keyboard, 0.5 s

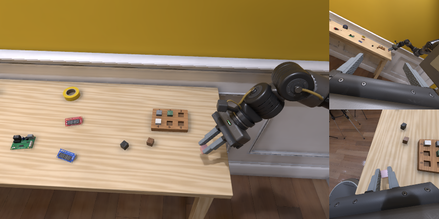R 125 590 355, -65 73 -22, -32 0 95, 19. L -24 404 -344, 0 7 100, 98 -22 2, 110. Camera 672, 1 76 64, 100 -1 0

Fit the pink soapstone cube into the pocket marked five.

R> a67 f1 w87 e13 x19
